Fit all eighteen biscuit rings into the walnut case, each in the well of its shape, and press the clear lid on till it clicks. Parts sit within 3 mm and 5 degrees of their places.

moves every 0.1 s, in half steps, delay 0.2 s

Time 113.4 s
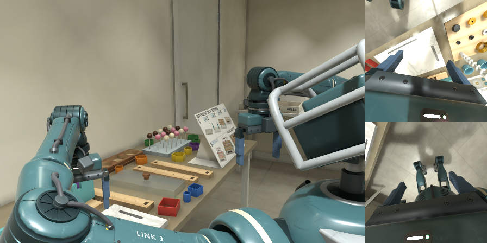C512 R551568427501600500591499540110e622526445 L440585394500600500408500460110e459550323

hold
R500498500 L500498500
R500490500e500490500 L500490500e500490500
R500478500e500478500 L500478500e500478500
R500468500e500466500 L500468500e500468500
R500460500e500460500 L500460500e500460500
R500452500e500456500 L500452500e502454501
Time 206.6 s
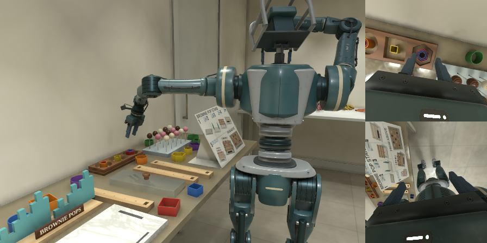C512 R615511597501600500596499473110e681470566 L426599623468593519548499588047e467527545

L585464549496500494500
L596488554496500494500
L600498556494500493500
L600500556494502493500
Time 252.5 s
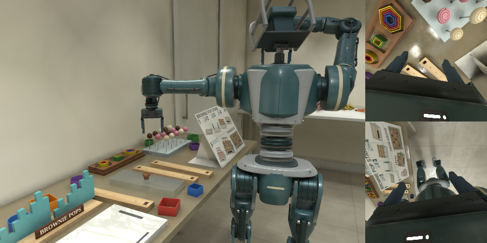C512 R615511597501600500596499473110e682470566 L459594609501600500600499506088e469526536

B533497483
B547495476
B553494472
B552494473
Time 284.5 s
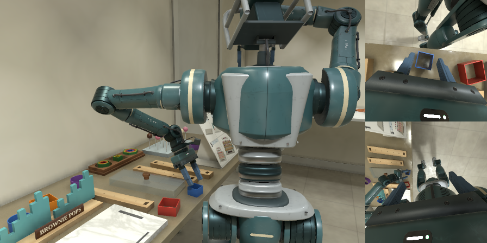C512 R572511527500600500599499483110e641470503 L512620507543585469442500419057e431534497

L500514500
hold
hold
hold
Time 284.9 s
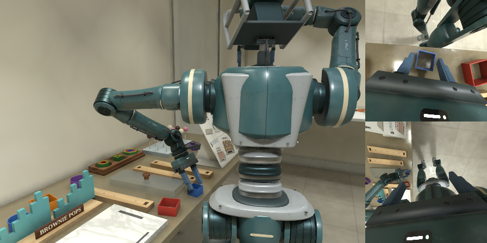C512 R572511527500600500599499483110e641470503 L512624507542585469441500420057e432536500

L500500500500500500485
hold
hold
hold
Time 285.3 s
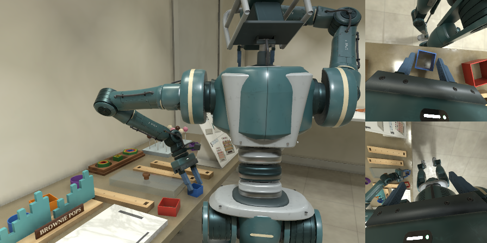C512 R572511527500600500599499483110e641470503 L512625507542585469441500420051e432536500

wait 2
L500492500500500500496
L499476502
L494458508500494500500
L483442516500482500500
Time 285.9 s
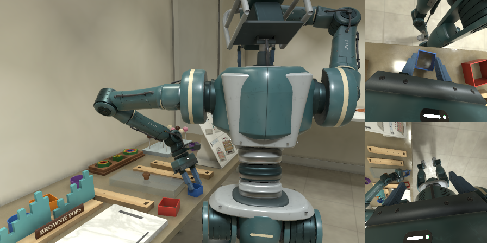C512 R572511527501600500599499483110e641470503 L512624507542585469440500420045e432536499

L472442527500472500500
Re500498500 L462458533500466500500e489476420
L458476538500462500500
L457490539500458500500
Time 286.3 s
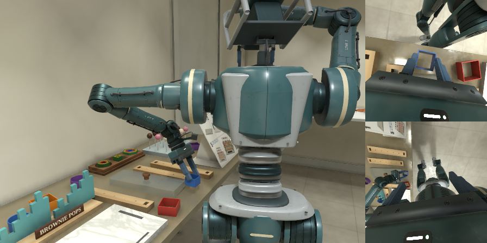C512 R572511527500600500599499483110e641470503 L509614510545585474450500414045e429531489

L457498539500458500500
L457500539500460500500
L457500539500460500500
L456500541500460500500
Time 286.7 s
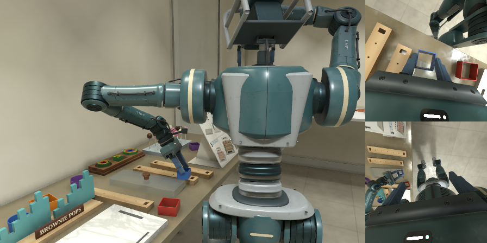C512 R572511527501600500599499483110e641470503 L500611518551585488476500403045e428528476

L457500539500460500500
L459500540500460500500e503502475
L457502539500460500500
L457500539500460500500
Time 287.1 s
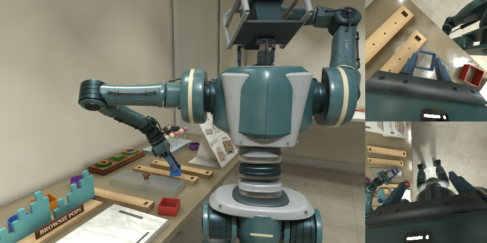C512 R572511527500600500599499483110e641470503 L491610526553585502505500400045e429526469

L457500539500460500500
L459500540500460500500
L457500539502460501500
L456500541502460501500
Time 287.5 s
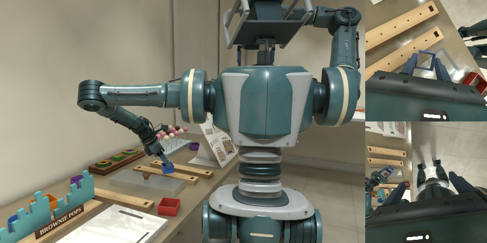C512 R572511527500600500599499483110e641470503 L482610534550585517533499406045e429526465

L457500539500460500500e501502498
L457502539500460500500e500502500
L457500539500458500500e500500504
L457500539500458500500e499500506
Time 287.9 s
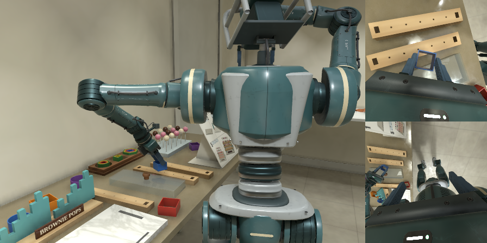C512 R572511527500600500599499483110e641470503 L474610542544585530556500417045e429526464

L456500541500460500500e498500513
L456500541500460500500
L457500539499460502500
L457500539499460502500
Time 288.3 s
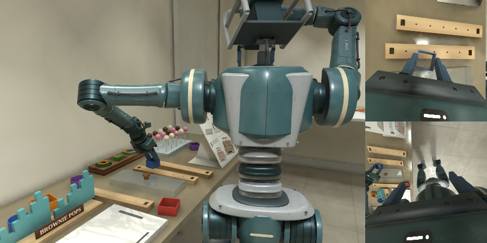C512 R572511527500600500599500483110e641470503 L464610551533585542580499440045e429526466

L457500539500460500500
L457500539502458501500
L457500539502458501500
L456498541500458500500
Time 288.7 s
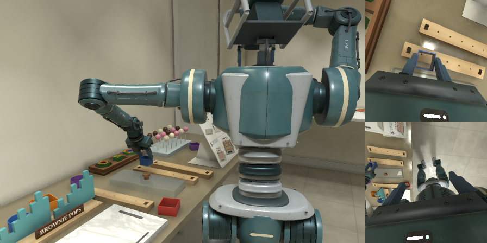C512 R572511527500600500599499483110e641470503 L455611559519585549593499465045e429525470

L456498541500458500500
L456500541500460500500
L455500539500460500500
L457500539500458500500
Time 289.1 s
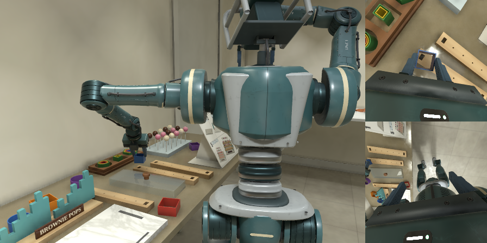C512 R572511527501600500599499483110e641470503 L446610567504585553600499493045e428527475

L457498539502458501500
L457500539502460501500
L457498539500460500500
L457498539500460500500
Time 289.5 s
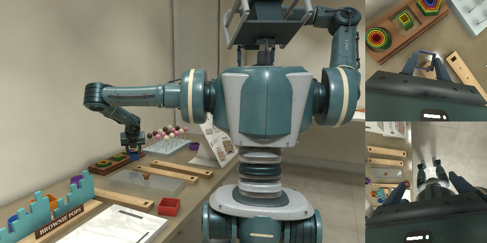C512 R572511527501600500599499483110e641470503 L438611574491585552598499519045e428529482

L457500539500458500500
L457500539500460500500
L456498541502460501500
L456498541501460503500
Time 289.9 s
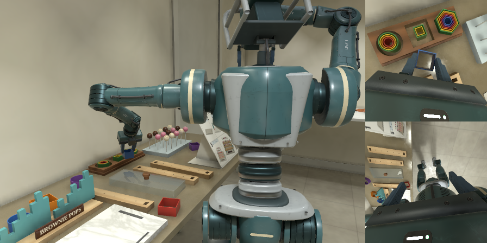C512 R572511527501600500599499483110e641470503 L428611584475585546587499550045e429531492

L457500539499460502500
L458502538500460500500e522506561
L461504535502464501500e525502560
L468504531502470501500
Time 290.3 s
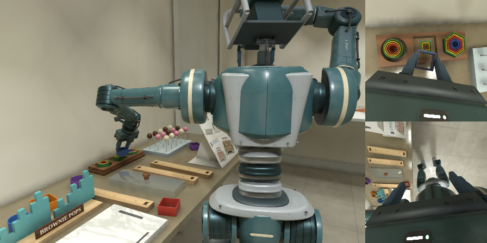C512 R572511527501600500599499483110e641470503 L419611592462585537569499572045e433533504

L476506522500478500500
L482508514500484500500
L489506508
hold
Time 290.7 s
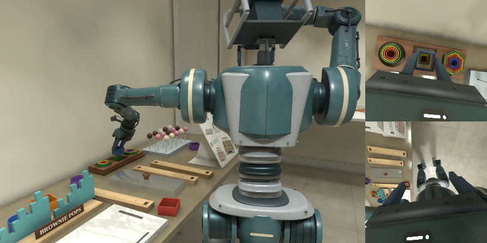C512 R572511528501600500599499483110e641470503 L412612598455585528551499586045e437534514

L500500500500500500500
hold
hold
hold
L503502499
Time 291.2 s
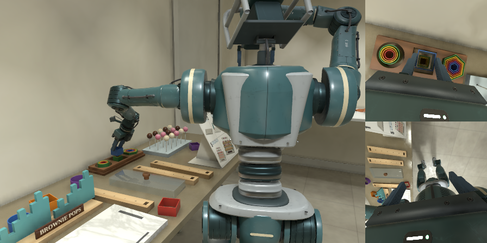C512 R572511527500600500599499483110e641470503 L411613599454585527548499588045e439535516

L504504497498500499500
L504508497
L503510499498500499500
L501512498
L500510500
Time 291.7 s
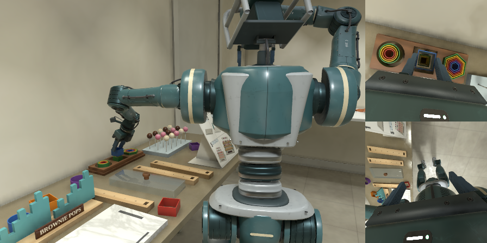C512 R572511527500600500599499483110e641470503 L411614599454585526548499588045e439535517

L500510500
L500510500
L500510500
L500510500
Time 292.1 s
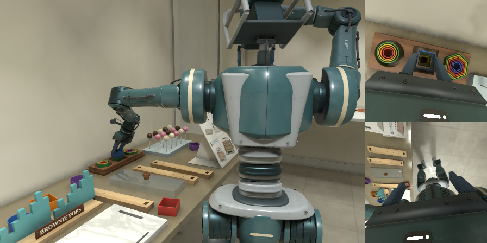C512 R572511527501600500599499483110e641470503 L411616599455585525548499588045e439536517

L500512500
L500512500
L500510500
L500508500
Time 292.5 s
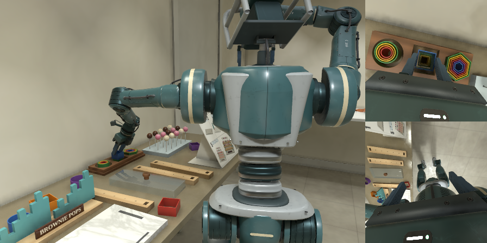C512 R572511527501600500599499483110e641470503 L411618599455585526548499588045e440537518

L500510500
L500512500
L500512500
L500510500
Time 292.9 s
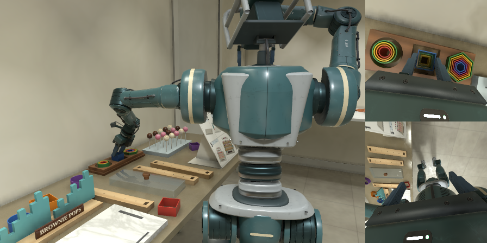C512 R572511527501600500599499483110e641470503 L411620599455585526548499588045e440537519

L500510500
L500510500
L500508500
L500506500
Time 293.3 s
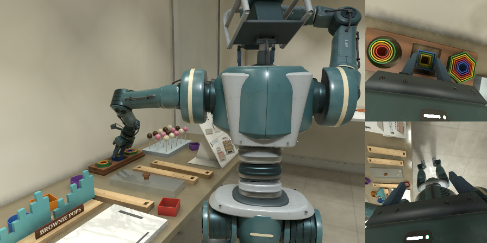C512 R572511527501600500599499483110e641470503 L411622599455585525548499588045e441538520

L500504500
hold
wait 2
L500504500500500500510
L500504500500500500508
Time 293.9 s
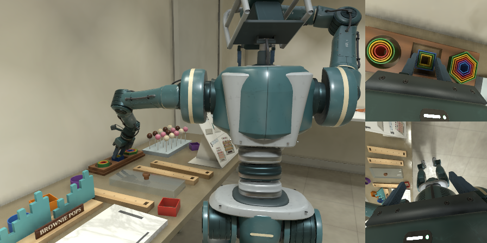C512 R572511527500600500599500483110e641470503 L411624599455585526548499588045e441539520

hold
L500498500
L500490500
L500476500
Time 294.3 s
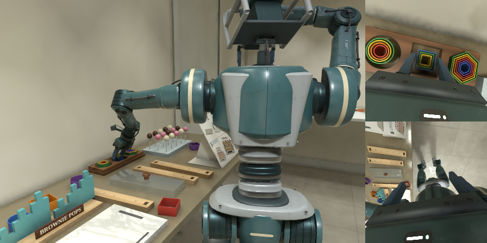C512 R572511527501600500599499483110e641470503 L411624599455585526548499588053e441539520

L502454501498498499514
L504430500498496499500
L513410500499492497500
L522400495496486494500
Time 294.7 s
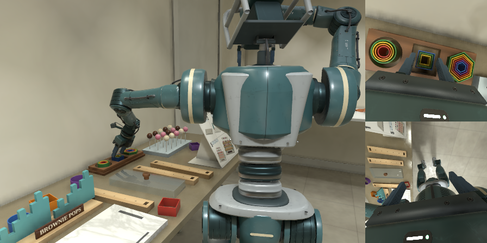C512 R572511528501600500599499483110e641470503 L411619599455586525548500588057e440537519

L537408496494480488500
L552428493493472486500
L559454492494466484500
L562476491495464482500
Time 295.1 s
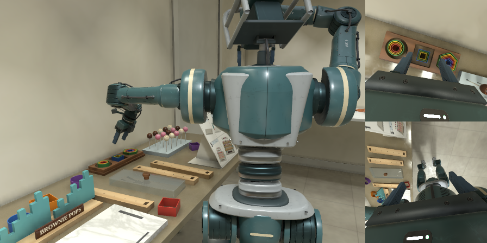C512 R572511527501600500599499483110e641470503 L416600598457588519540499592067e438532515

L562492491495466482500e514490527
L562498491496466480500
L560500491498466481500
L560502491498466481500
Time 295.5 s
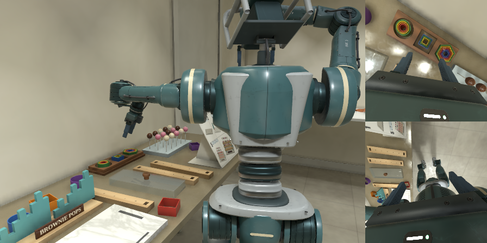C512 R572511527501600500599499483110e641470503 L429594596465593506516499599067e440530519

L562502491500466480500
L560500491500466480500
L555500491501470483500
L547500494502474486500
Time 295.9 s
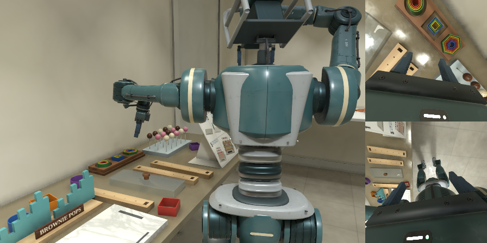C512 R572511527501600500599499483110e642470503 L441594595477597498492500600067e442530522

L535502497503480488500
L523500498502486492500
L514500498
L505500498501498498500
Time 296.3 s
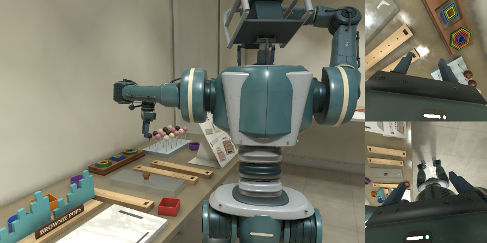C512 R572511527500600500599499483110e642470503 L451594593488599496473500596067e442530522

hold
hold
hold
B503499500
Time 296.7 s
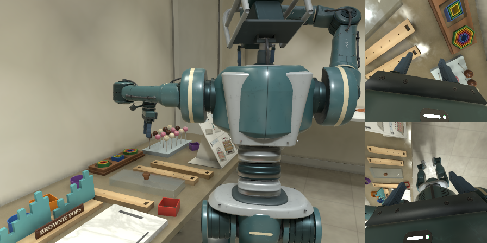C512 R572511527500600500599499483110e642470503 L453593593491599497470500595067e442530522

B511497499
B522493499
B534490498
B545486498
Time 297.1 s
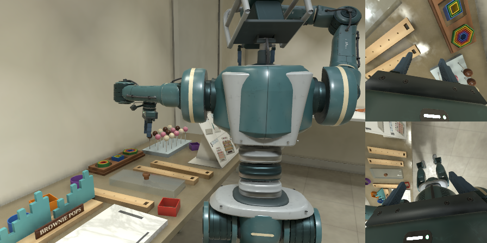C512 R573510529501600500599499483110e642470505 L454593595491600497470500595067e443530524

B553484497
B559482497
B563481497
B565480497
